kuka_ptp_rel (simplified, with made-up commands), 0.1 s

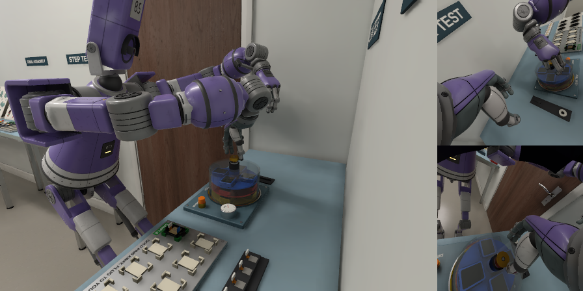R joints 124 1 -82 53 123 -92 -80, 510 102 937, 0 0 -100, -71 70 0, 53, tips 2 15 123, 24 83 125, 6 83 125, -10 41 66. L joints 151 69 -97 91 111 -73 -17, 539 316 1052, 0 0 -100, -77 64 0, 48, tips 15 -15 124, 24 -78 125, 6 -78 125, -10 -40 66. Torso joints 325. Base. Camera 803 -519 1193, -46 83 -31, 88 48 -2

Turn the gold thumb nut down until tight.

R: PTP_REL {A1 -0.24, A2 1.22, A3 0.21, A4 3.06, A5 -0.14, A6 0.84, A7 1.62}
R: GRIP(63.6)
R: SET_thumb({thumb_x 1.6, thumb_y -1.3, thumb_z -0.2})
L: PTP_REL {A1 -0.04, A2 0.02, A3 0.00, A4 -0.09, A5 0.04, A6 0.01, A7 -0.11}
L: GRIP(47.8)
